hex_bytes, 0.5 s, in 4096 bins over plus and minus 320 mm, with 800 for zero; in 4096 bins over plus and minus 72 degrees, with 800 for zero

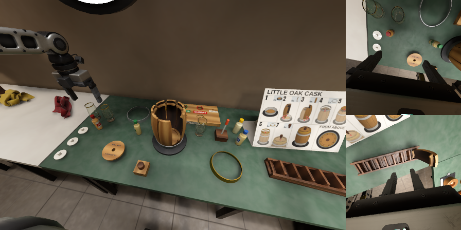R 668 287 154, 20 98 -5, 95 -20 -25, 36. L -376 294 414, 0 100 0, 99 0 -16, 110. Base. Camera 547, 0 69 73, 100 0 0

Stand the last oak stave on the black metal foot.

7D4A568AC7F97F680FABD800800800800800800000800800800
